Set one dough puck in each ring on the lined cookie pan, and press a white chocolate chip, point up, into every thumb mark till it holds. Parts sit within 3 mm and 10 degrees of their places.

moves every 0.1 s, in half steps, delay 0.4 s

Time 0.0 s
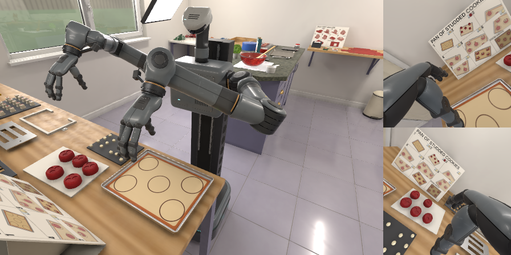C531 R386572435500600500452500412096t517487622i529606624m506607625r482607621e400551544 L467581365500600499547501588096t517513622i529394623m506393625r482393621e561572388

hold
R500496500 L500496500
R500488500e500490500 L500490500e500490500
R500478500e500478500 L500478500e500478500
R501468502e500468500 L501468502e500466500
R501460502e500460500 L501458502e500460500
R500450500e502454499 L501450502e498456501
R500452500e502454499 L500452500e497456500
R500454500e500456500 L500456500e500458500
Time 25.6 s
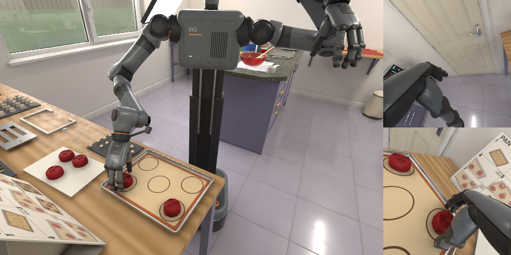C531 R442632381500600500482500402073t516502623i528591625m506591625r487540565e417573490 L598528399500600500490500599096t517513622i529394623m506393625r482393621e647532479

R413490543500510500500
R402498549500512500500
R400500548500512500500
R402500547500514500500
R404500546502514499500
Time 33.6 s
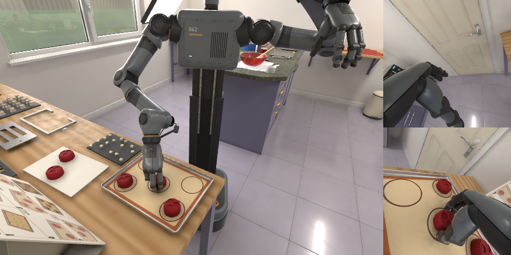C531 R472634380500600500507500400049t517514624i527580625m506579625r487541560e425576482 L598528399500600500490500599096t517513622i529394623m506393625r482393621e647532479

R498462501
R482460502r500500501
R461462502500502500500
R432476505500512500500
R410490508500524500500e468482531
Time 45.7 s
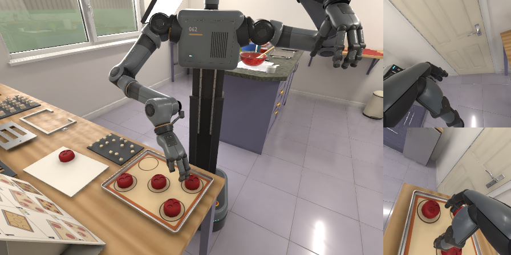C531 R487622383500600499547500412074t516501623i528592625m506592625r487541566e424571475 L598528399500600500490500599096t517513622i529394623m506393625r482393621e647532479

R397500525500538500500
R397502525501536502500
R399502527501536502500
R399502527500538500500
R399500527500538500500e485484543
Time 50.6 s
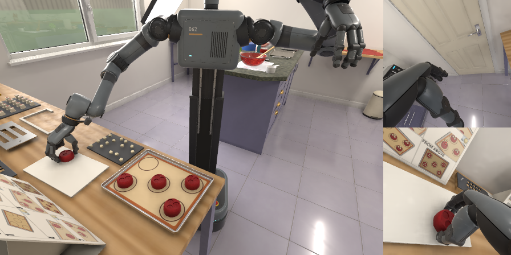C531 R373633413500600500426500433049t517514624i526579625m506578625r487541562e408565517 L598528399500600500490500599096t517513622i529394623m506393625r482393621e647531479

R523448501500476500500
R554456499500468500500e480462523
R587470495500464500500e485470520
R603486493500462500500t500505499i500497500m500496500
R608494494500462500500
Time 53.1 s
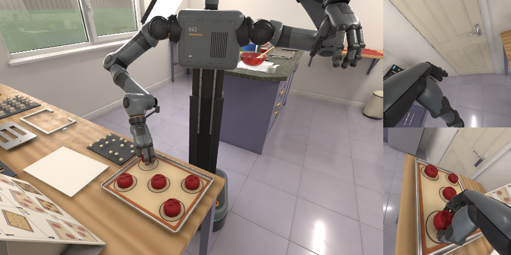C531 R459630407500600500534500406044t517516624i526576625m506576624r487542560e407565507 L598528399500600500490500599096t517513622i529394623m506393625r482393621e647532479

R497518499
R497516499
R499512498
R500508500
hold
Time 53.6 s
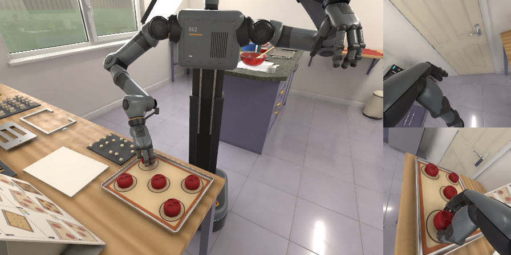C531 R458632407500600500534500406044t517516624i526576625m506576624r487542560e408566507 L598528399500600500490500599096t517513622i529394623m506393625r482393621e647532479

hold
hold
R498500501501498502500t500502500i500499500m500498500
Rt500499500i500500501m500499500
Ri500501500m500501500
Rt500499500i500502500m500502500
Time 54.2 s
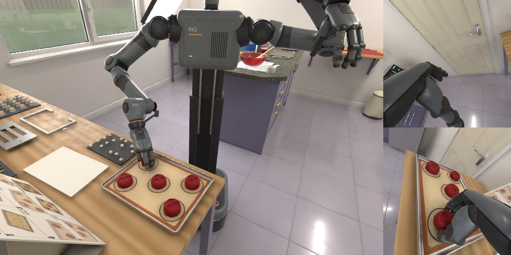C531 R458634407501600500534500406044t517516624i526576625m506576624r487542560e408567507 L598528399500600500490500599096t517513622i529394623m506393625r482393621e647532479

Rt500498500i500503500m500503500
Rt500497500i500503500m500503500
R500498500t500492500i501508500m500508500r500499503
R500496500t500488500i501512500m500513500r500499505
R500490500r500499505
R501482502
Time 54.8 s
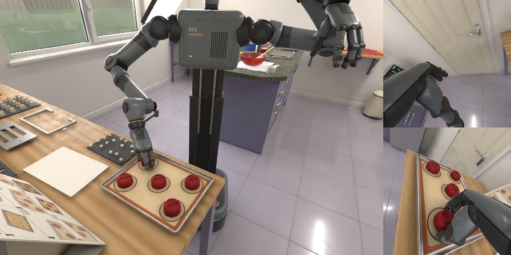C531 R458634407500600500535500406049t517514624i526579625m506579625r487542560e408566507 L598528399500600500490500599096t517513622i529394623m506393625r482393621e647532479

R501470502r500500502
R500462500
R500456500
R500458500
R500474500
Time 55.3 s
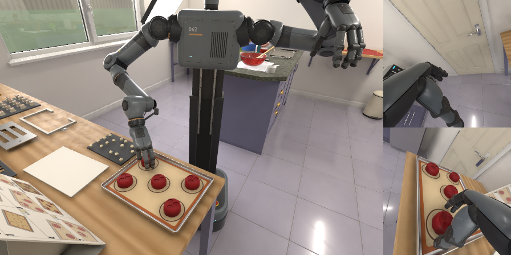C531 R458631407500600500535500406074t517501624i528591625m506592625r487540565e407565507 L598528399500600500490500599096t517513622i529394623m506393625r482393621e647532479

R500490500
hold
hold
hold
Rt500499500i500503500m500495499
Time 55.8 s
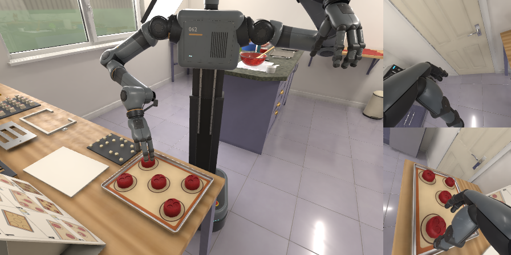C531 R458622407500600500535500406074t516501624i528591625m506592625r487540566e405561506 L598528399500600500490500599096t517513622i529394623m506393625r482393621e647532479

Rt500495500i500507500m500478492
Rt500490499i501511499m500458471
Rt501488498i501510498m500461457
hold
Rm500494483
Ri500501500m500498493
Rm500500495
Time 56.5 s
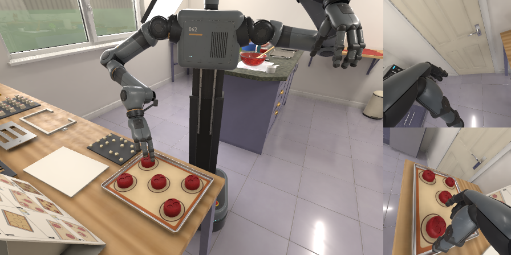C531 R458622407500600500535500406069t516493623i529601625m506556605r487540566e405561506 L598528399500600500490500599096t517513622i529394623m506393625r482393621e647532479

hold
Rt499508502i499493502
R494502500500502500500t500514502i499488502
R487504500500506500500t500516499i499489501
R484506501500510500500t500512495i499490497
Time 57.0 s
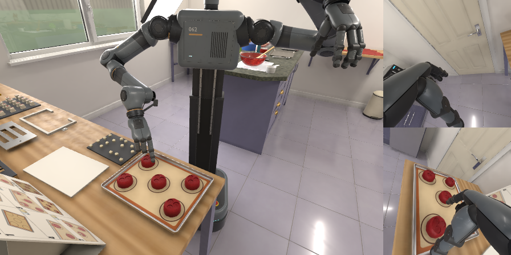C531 R458622407500600500535500406071t517487622i529606624m506544576r487540566e405561506 L598528399500600500490500599096t517513622i529394623m506393625r482393621e647532479

R484508501500510500500t500511489i499491493
R477510501500512500500t500511486i499489487
R472512503500516500500t500510489i499489486
R467514502500518500500t500510494i499490491
R463516504500518500500t500509498i499490496
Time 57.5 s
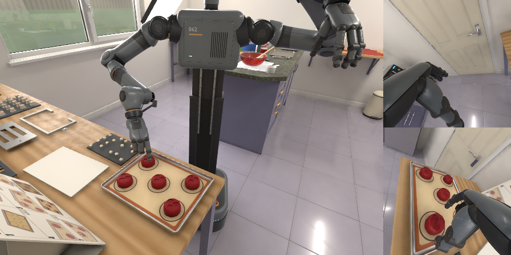C531 R456623407500600500530500405044t517506620i527589624m506544575r487540566e405561508 L598528399500600500490500599096t517513622i529394623m506393625r482393621e647532479

R459518503498518501500t500504500i499495500
R455520504500520500500t500502500i500495500
R457518504500520500500
R459518503500520500500t500501500
R463516502500520500500t500498500i500499500
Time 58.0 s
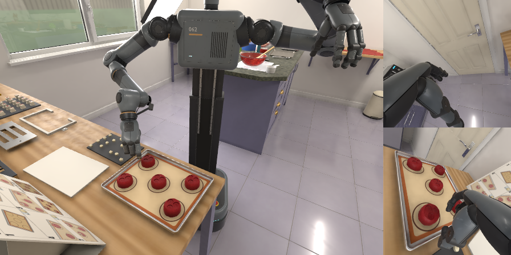C531 R447627408500600500516500401019t517522607i526571609m506544575r487540566e406563512 L598528399500600500490500599096t517513622i529394623m506393625r482393621e647532479

R465514503500518500500t500501499i500497499m500500497r500500498
R472512503500514500500t500499500i500499500m500499500r500500501
R475512502500512500500t500502500i500501500r500500501
R482508502501510502500m500500501
R485506501499508503500
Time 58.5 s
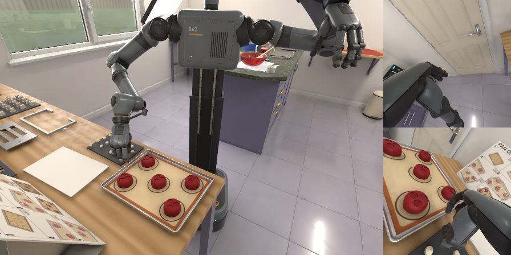C531 R436632409501600500497500400017t517523608i526568609m506544575r487540566e408565517 L598528399500600500490500599096t517513622i529394623m506393625r482393621e647532479

R490504501498506501500
R494504500500504500500
R496502499
hold
hold
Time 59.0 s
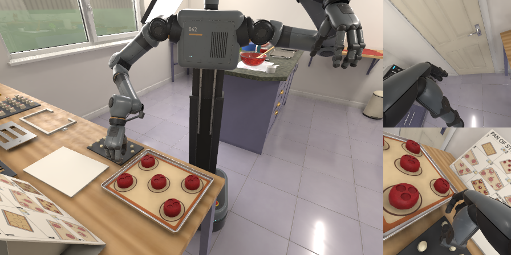C531 R431634409500600499488499401015t517525607i526568609m506544575r487540567e409567519 L598528399500600500490500599096t517513622i529394623m506393625r482393621e647532479

hold
R496508501t500505500i500495500
R492514502
R494516502i500495500
R496514501i500495500
Rt500501500i500495500
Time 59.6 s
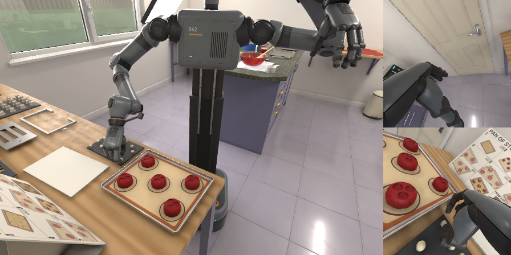C531 R430634409500600500486500401015t517525607i526568609m506544575r487540567e410568519 L598528399500600500490500599096t517513622i529394623m506393625r482393621e647532479

R500502500t500502500i500495500
Rt500503500i500495500
Rt500503500i500495500
Rt500500499i500499499
Rt501502498i500498497m500500498r500500498
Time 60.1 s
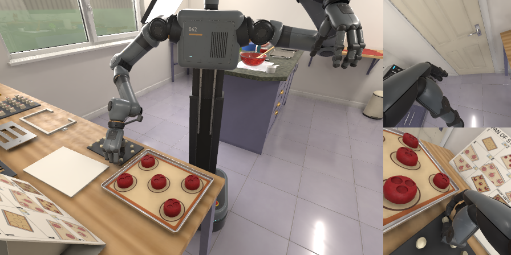C531 R429638410500600500486500401005t518530607i525560609m506544575r487540567e410569519 L598528399500600500490500599096t517513622i529394623m506393625r482393621e647532479

Rt501505497i500496496m500500497r500500497
Ri500496498m500500497r500500497
Rt501506498i500495498m500500497r500500497
R500498500m500500497r500500497
R500490500i500494498m500500497r500500497e493490498
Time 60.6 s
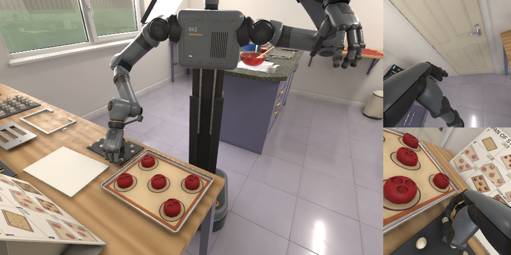C531 R429638409500600500486500401003t517531607i525556608m506544574r487541566e410569519 L598528399500600500490500599096t517513622i529394623m506393625r482393621e647532479

R502476499m500500497r500500497
R507458496
R517448486t501506498m500500497r500501497
R541448465
R567458447
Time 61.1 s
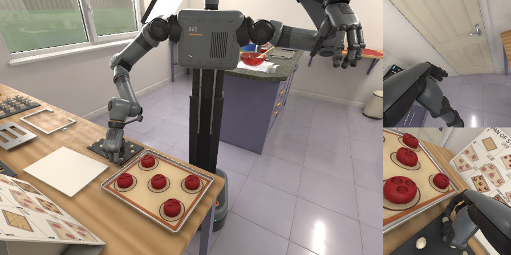C531 R429637409500600500486500401001t517532607i525556609m506544569r487541561e410568519 L598528399500600500490500599096t517513622i529394623m506393625r482393621e647531479

R580472436m500501498r500501499
R583486433
R585496432
R585498432
R583500433e549520419
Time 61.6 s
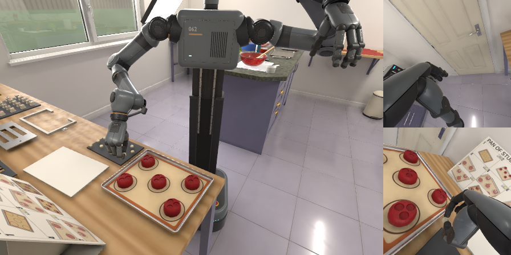C531 R437625403500600499486499401001t517532607i525556609m506544565r487542557e410568512 L598528400500600500490500599096t517513622i529394623m506393625r482393621e647531479

R579500438
R563506450
R547512464
R525516481
R506514494
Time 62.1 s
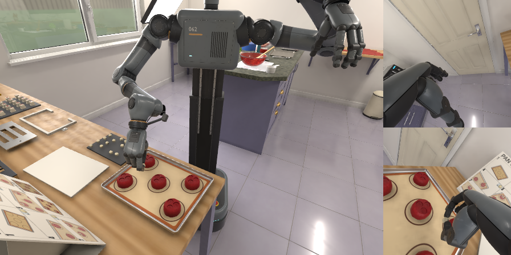C531 R460623384500600500486500401002t517532607i525556609m506545564r486542557e422577489 L598528399501600500490500599096t517513622i529394623m506393625r482393621e647531479

R498510501
hold
hold
Ri500494496
R500502500
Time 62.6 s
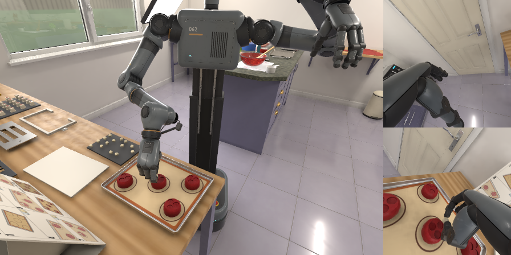C531 R470626376500600500486500401002t517532607i525556609m506545564r486542557e430579480 L598528399500600500490500599096t517513622i529394623m506393625r482393621e647531479

R499510503
R498520507
R497522505
R499518503
R500512500
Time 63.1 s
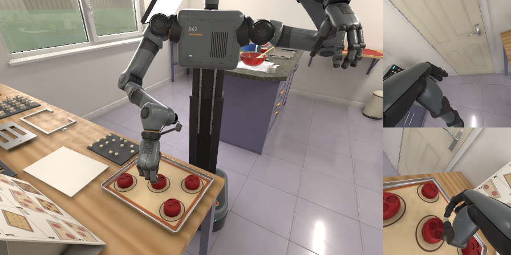C531 R470627376500600500486499401002t517532607i525556609m506545564r486542557e430579480 L598528399500600500490500599096t517513622i529394623m506393625r482393621e647532479

R500508500
R500504500
hold
hold
R500502500t502505499i500495498
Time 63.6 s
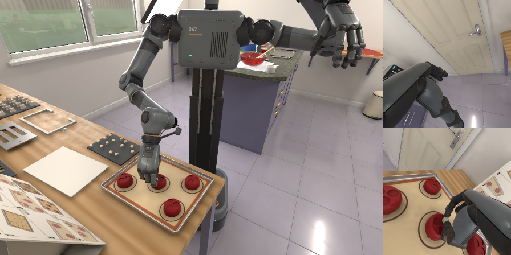C531 R470632377500600500486500401002t517532607i525556609m506545564r486542557e431580481 L598528399500600500490500599096t517513622i529394623m506393625r482393621e647532479

R500500500t501502499i500498499
R500498500t500499500i500501500
R500496500
R501488502t500498500i500502500
R500480506t500497500i500503500
R497482516t500495500i501507500m500499503r500499502
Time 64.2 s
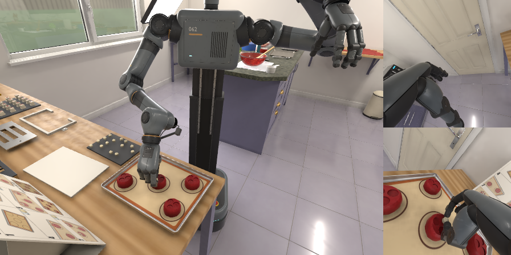C531 R470632377500600499486499401002t517532607i525556609m506545564r486542557e431580481 L598528399500600500490500599096t517513622i529394623m506393625r482393621e647532479

R497490522t500498500m500499507r500499505
R498498520m500498507r500498506
R498504513m500500506r500499506
R497514503m500500504r500499505
R497522499m500501503
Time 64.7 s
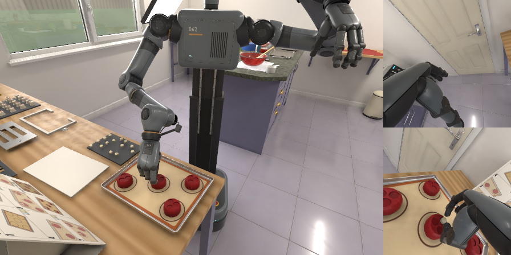C531 R470629378500600499486499401008t517528607i525560609m506545564r487542557e430580483 L598528399500600500490500599096t517513622i529394623m506393625r482393621e647532479

R499530496i500501501
R497540497m500500501e505502496
R496538499i500505504
Ri500507506
R498520507
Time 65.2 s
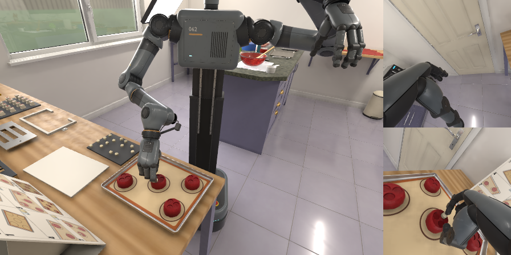C531 R469630380500600499486499401009t517528607i525562607m506544574r487540566e429580485 L598528400500600500490500599096t517513622i529394623m506393625r482393621e647531479

R499508509i501509508
R499498509i501509509
R501490508i501510509
R499482504i501509508
R501476502
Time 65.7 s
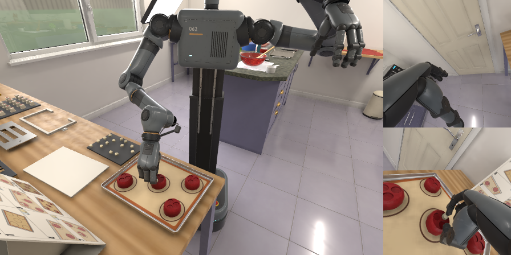C531 R469631380500600498486498401008t517528607i525560603m506544575r487540566e429580484 L598528400500600500490500599096t517513622i529394623m506393625r482393621e647532479

R502482499
Ri500495496
R500498500i500494495
Ri500495496
hold
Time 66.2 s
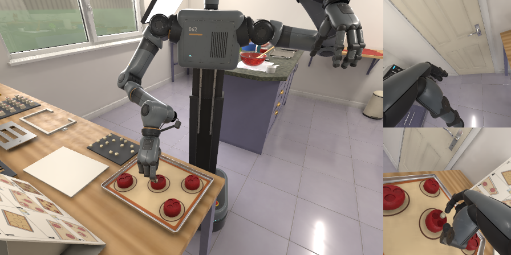C531 R469627381500600499486499401013t517528607i526571614m506544575r487540566e428580485 L598528399500600500490500599096t517513622i529394623m506393625r482393621e647532479

Ri500499499
hold
R497500499
hold
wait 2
R494496508t500497500i500503500
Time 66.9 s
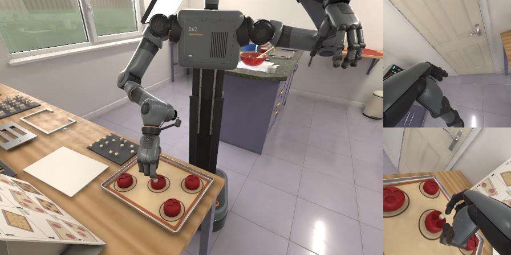C531 R469626381500600500486500401010t517528607i526565609m506544575r487540566e428579485 L598528399500600500490500599096t517513622i529394623m506393625r482393621e647531479

R485492520
R473492534500504500500
R465496547500506500500
R452500564500508500500
R445500575502508499500e458484577
